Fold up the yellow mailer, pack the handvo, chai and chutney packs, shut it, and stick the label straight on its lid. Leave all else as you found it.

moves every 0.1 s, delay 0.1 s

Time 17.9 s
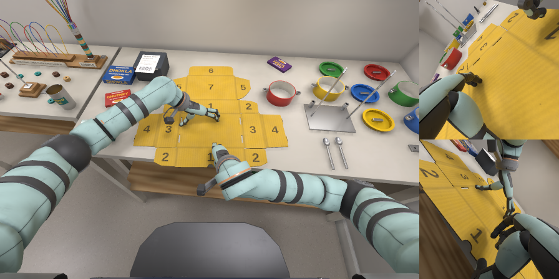C557 R507630315498599514482486597025t513513590i513566592m506537562e586604280 L492636357500600501402500481081t512529591i518393592m503389590e423587298 E500552

Lt500489507i500508505
R501499500 Lt500488508i500509505m500505503
Lt501487508
R500503501503500501500
R500510501508500502500 Lt501488508
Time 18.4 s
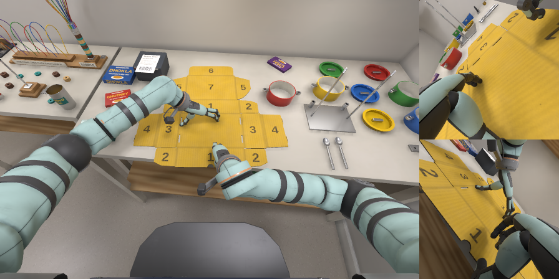C557 R508631315497599515482485597025t513513590i513566592m506537562e586604280 L492636357500600501402500481081t512528591i518393592m503389590e424587298 E500552

R501513501512500502500e507498498
R501512502513500502500e506498499
R500508504511500502500e504498500
R500503507506500501500
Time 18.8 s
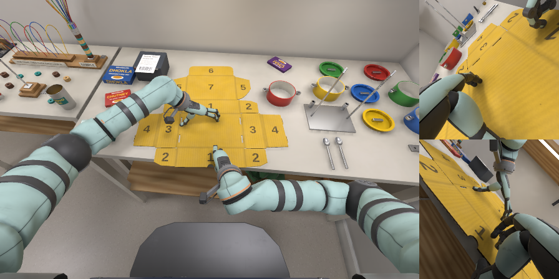C557 R508636317494594533483466593025t513513590i513566592m506537562e589604279 L492636357500600501402500481081t513528591i518393592m503389590e424587298 E500552

R500497508503500501500
R500490505502500501500
R500485503
R501483504
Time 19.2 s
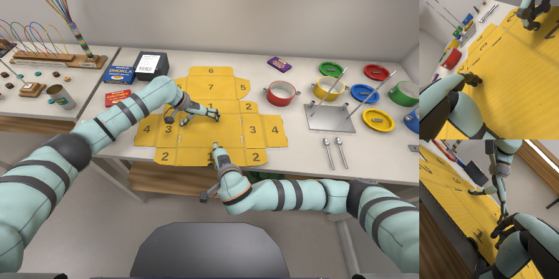C557 R507633319493593536484463591026t513512591i513566592m506537562e589603280 L492636357500600501402500481081t513528592i518393592m503389590e424587298 E500552

R500479507
R500475512t500502499e499492511
R501475517
R501478522t499503499
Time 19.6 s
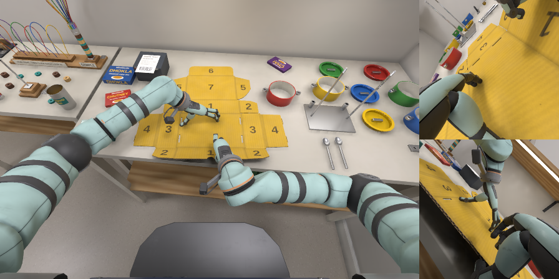C557 R507625323493593536484463591027t514512591i513566592m506537562e589601283 L492636357500600501402500481081t512528592i517393592m503389590e424587298 E500552

R503483522500503500500
R508490519500508500500t499503499 Lt500489507i500508505
R511494516500511500500
R512495515500511500500e494504500
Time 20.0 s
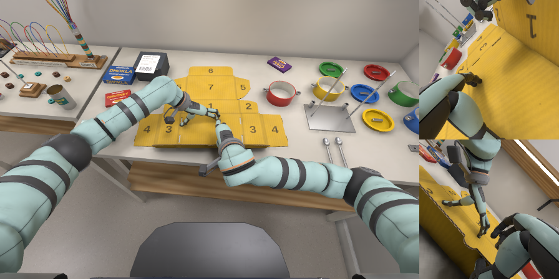C557 R510619332496593537493463593026t515513591i513566592m506537562e587600285 L492636357500600501402500480081t513528592i517393592m503389590e424587298 E500552

R513497515499511499500t498503499e494503501
R513500515497511500500
R512503515495511500500 Lt500490507m501505503
R512504515494511500500 Lt500490506i501508504
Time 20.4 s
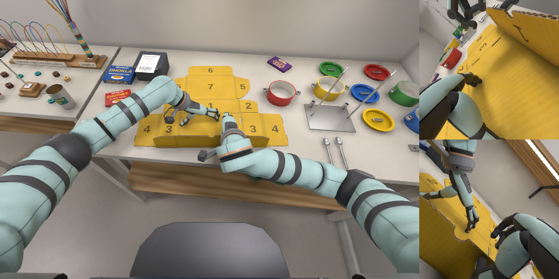C557 R515619338502594533508467594024t514514590i513566592m506537562e584602285 L492636357500600501402500480081t512528592i517393592m502389590e424587298 E500552

R512506518493511501500
R512511522491511501500t498501499 Lt500491506i501507504
R509515523492508501500e494495508
R505517521 Lt501489507i501509505
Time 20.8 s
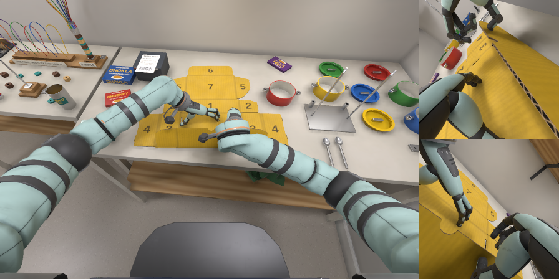C557 R519623345505598522522478595024t513514590i513566592m506537562e580603285 L492636357500600501402500480081t512528591i517393592m503389590e424587298 E500552

R502508509502501500500 Lm501506503
R501492491506500499500t500500501
R497486481506497498500 Lt501489507
R491489478503491499500t501499501
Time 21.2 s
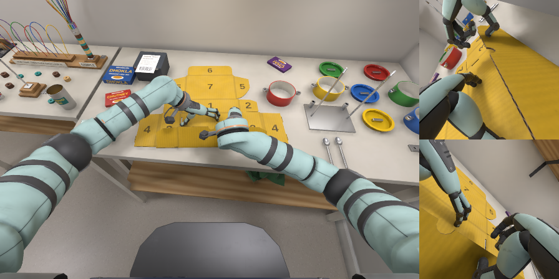C557 R519622344506596526521474594024t512515590i513566592m506537562e580603285 L492636357500600501402500480081t513528592i517393592m503389590e424587298 E500552

R487494479501487500500e509497500
R485496480500486500500e510494503
R492492479500489500500t501499500e510497499
R505486477
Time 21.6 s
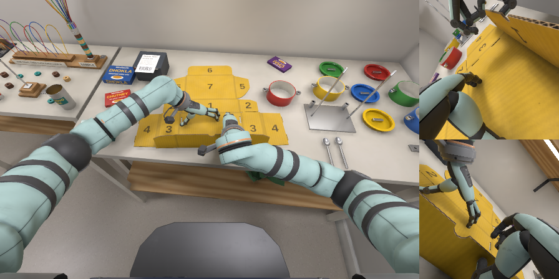C557 R514620336501596527505473596025t513514590i513566592m506537562e583602285 L492636357500600501402500480081t513528592i517393592m503389590e424587298 E500552

R510487481
R506493491
hold
R500499500
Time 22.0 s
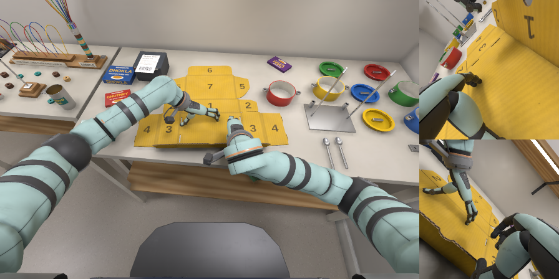C557 R517616330500596527503473596025t514513590i513566592m506537562e586603281 L492636357500600501402500480081t513528592i517393592m502389590e423587298 E500552

hold
hold
R508498498499492499500
R516497495499484499500
R520496494498482499500e547467503
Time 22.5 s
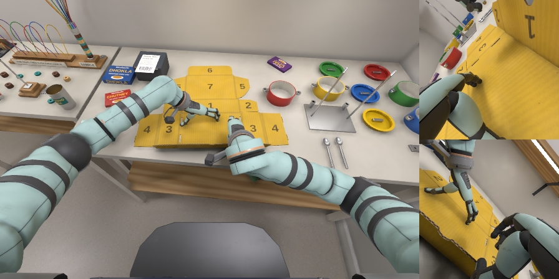C557 R519616330500596527498473596025t514513590i513566592m506537562e590602281 L492636357500600501402500480081t513528592i517393592m502389590e424587298 E500552

R520496494498482499500e545464500
R518496494498482499500e541464495
R518497494498482499500e538464491
R519497494498482499500
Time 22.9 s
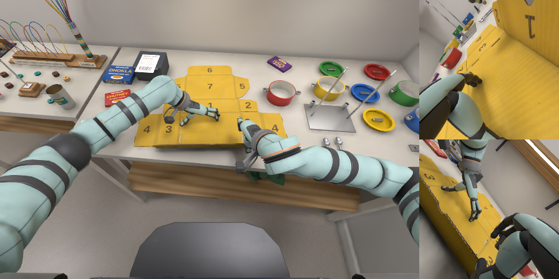C557 R528614326494597524468476592025t514513590i513566592m506537562e613583280 L492636357500600501402500480081t513527592i517393592m503390590e423587298 E500552

R519497494498482499500
R518498493498482499500
R517500492497482499500
R516502491497483499500
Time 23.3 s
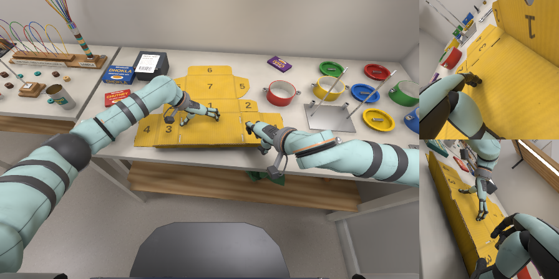C557 R536614323490598519444479580025t514513590i513566592m506537562e625567274 L492636357500600501402500480081t513528592i517393592m502390590e423587298 E500552

R516503490498483499500
R514505489498482499500
R512507489498482499500
R511509489498482499500
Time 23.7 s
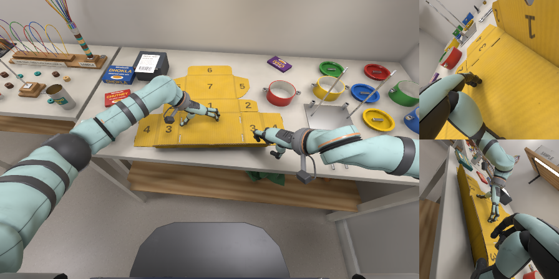C557 R543616319488598514424482563025t514513590i513566592m506537562e630555269 L492636357500600501402500480081t513527592i517393592m502390590e423587298 E500552

R510511489497482499500
R509513491497482499500
R508514494498482499500
R508515498499485499500e493488515
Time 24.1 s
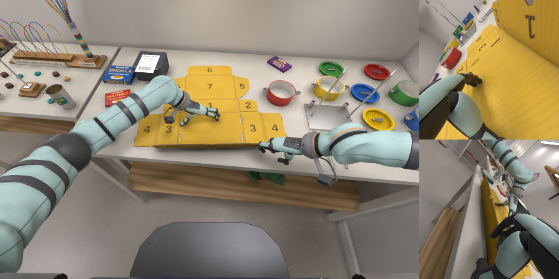C557 R547622314486599507410485541025t514513590i513566592m506537562e630546272 L492636357500600501402500480081t513527592i517393592m503390590e423587298 E500552

R506516501499489499500e494499512
R505517504500493499500
R504517506
R504517508
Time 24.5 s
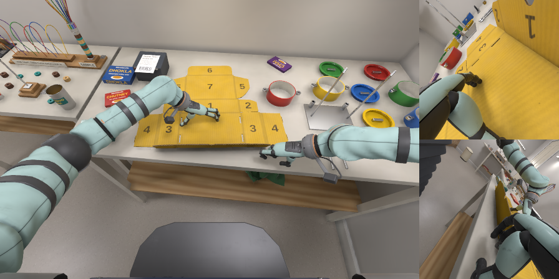C557 R550629315487599505405486528025t514513590i513566592m506537562e628549275 L492636357500600501402500480081t513528592i517393592m503390590e423587298 E500552

R504514510
R507505519500497499500
R508496529500494499500
R503492535500493500500
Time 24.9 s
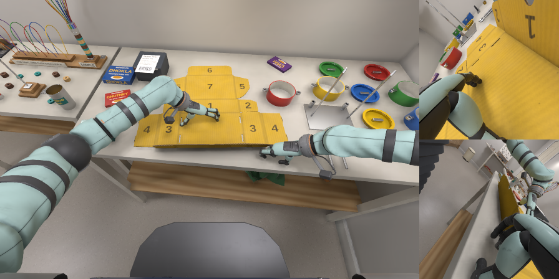C557 R553634322487599504404487524025t514513590i513566592m506537562e626555277 L492636357500600501402500480081t513527592i517393592m502390590e423587298 E500552

R496491537500492500500
R486493535500492500500
R478495531500492500500e476509529
R472497524500492500500e475507528
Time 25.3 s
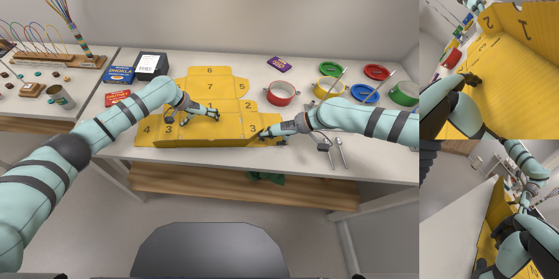C557 R549631337486599502402486512025t514513590i513565592m506537562e618560287 L491636357500600501402500480081t513528592i517393592m502390590e423587298 E500552

R468499515500493500500e476507524
R468501505501494499500
R470501497501494499500
R474502490500494500500
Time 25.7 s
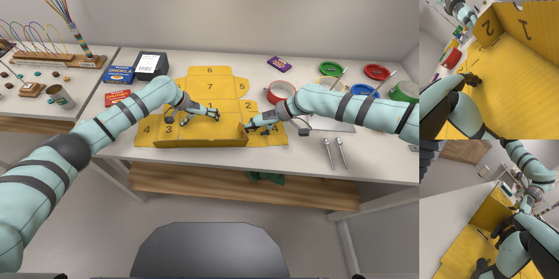C557 R536631342486599500401486501025t514513590i513565592m506537562e609563295 L492636357500600501402500480081t513528592i517393592m503390590e423587298 E500552

R478503486500494500500i500501499
R483505484500495500500
R490504487500497500500
R507497502500502500500
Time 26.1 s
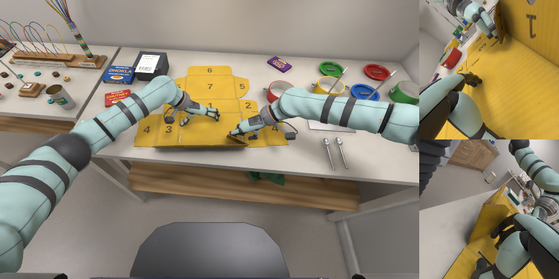C557 R528633336486599499401486493025t514513590i513566591m506537562e607564296 L492636357500600501402500480081t513528592i517393592m503390590e423587298 E500552

R525490517500507500500
R539489515500510500500e518489487
R544490508500511500500i500500501e523487482
R537483512500511500500e518486486
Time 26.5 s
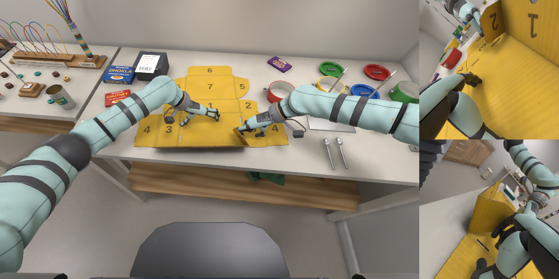C557 R540630341486599501401486504026t514513590i513566591m506537562e615560291 L492636357500600501402500480081t513527592i517393592m503390590e423587298 E500552

R526475522500511500500e508485496
R516476533500511500500i500499500
R508484540500511500500
R500493543500511500500
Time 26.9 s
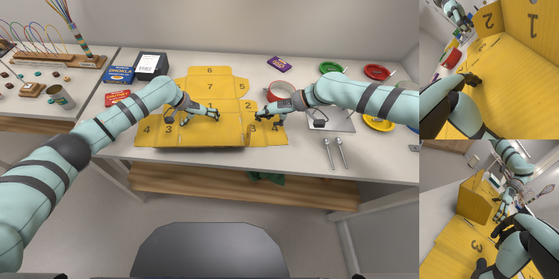C557 R550621352486599503403486521025t514513590i513566592m506537562e615556292 L492636357500600501402500480081t512527592i517393592m502390590e423587298 E500552

R493498545500511500500
R490503545500511499500
R490507544501511499500e466508524
R492519533501509499500
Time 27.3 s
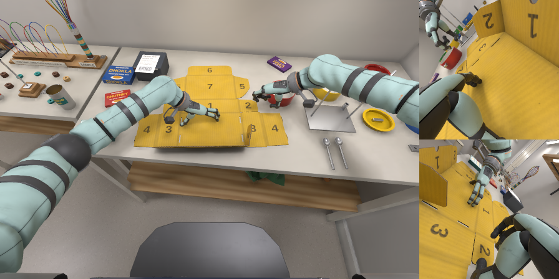C557 R548621371487599504408486536025t514513590i513565591m506537562e602559302 L492636357500600501402500480081t513527592i517393592m503390590e423587298 E500552

R494528522501507499500
R496521511
hold
hold
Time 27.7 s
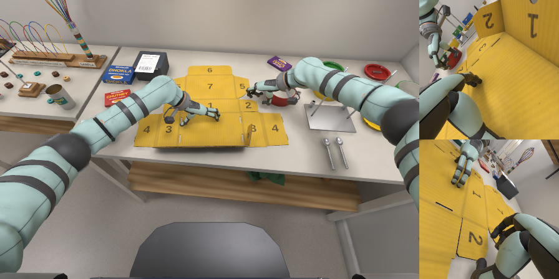C557 R546629380488599506411486543025t514513590i513565591m506537562e594565304 L492636356500600501402500480081t513528592i517393592m503390590e423586297 E500552

R500500499
hold
hold
R498500500
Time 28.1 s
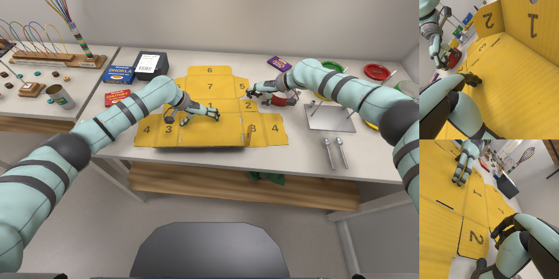C557 R546630380488599506411486543025t514513590i513565591m506537562e595565304 L492636356500600501402500480081t513527592i517393592m503390590e423586298 E500552

hold
hold
hold
R500509500498501498500
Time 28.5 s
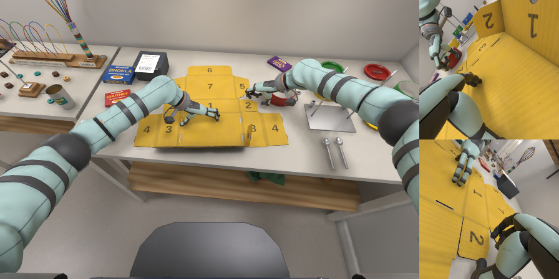C557 R545630380488599506411486543025t514513590i513565591m506537562e594565304 L492636356500600501402500480081t513527592i517393592m503390590e423586298 E500552

R500517500497501496500
R497515500498501497500
R495508499
R493503499
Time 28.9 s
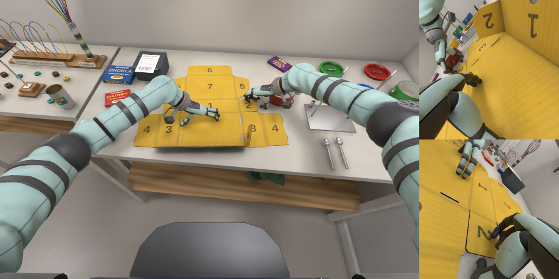C557 R545636380492600504411491545025t513513590i513565591m506537562e590568305 L492636356500600501402500480081t513527592i517393592m503390590e423587298 E500552

R492501499501500501500
R494498499503500507500
R497494499506500513500
R498491499508500515500t503502500e511522485
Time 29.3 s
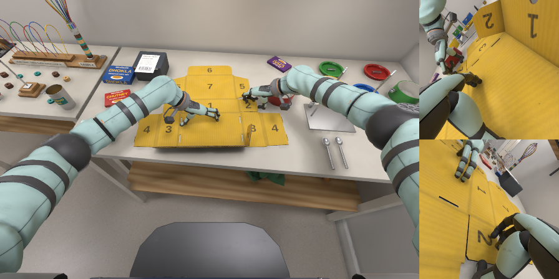C557 R543634379483598508413481545027t512512591i513565591m506537562e592570303 L491636357500600501402500480081t513528592i517394592m503390590e423587298 E500552

R497488499508500515500e508523485
R496485499506500511500e506514490
R492483500503500507500t503504499
R486480500
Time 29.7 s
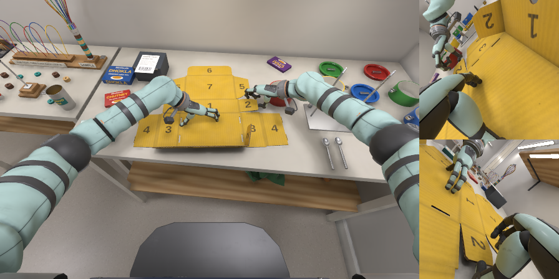C557 R542629380467593516417464542027t512511591i513565591m506537562e596576299 L491636357500600501402500480081t513527592i517394592m502390590e423587298 E500552

R481478500501500501500
R476480499t504505499
R472485499t505505499
R468491500
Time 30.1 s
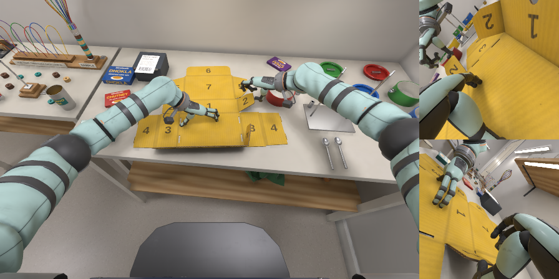C557 R534619380467593517417463542024t512514590i513565591m506537562e597571301 L491636357500600501402500480081t513527592i516394592m502391591e423587298 E500552

R467498500t505502500
R467506500498500497500t505500501e484493512 Lt500491506i501507504m501503502
R469512501496500492500t503496501 Li501506504
R472512501495500491500t500496501
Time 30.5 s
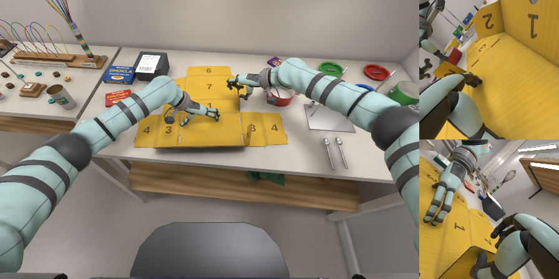C557 R522620379473595513415470543021t518517590i513565591m506537562e590567306 L492636357500600501402500480081t513527592i517394592m503391590e423587298 E500552

R475512500495500491500t498496501 Lt500492505
R480512499497500494500t497497501
R484513499t497498501 Lt499493505i501506504
R486518500 Lm501502502
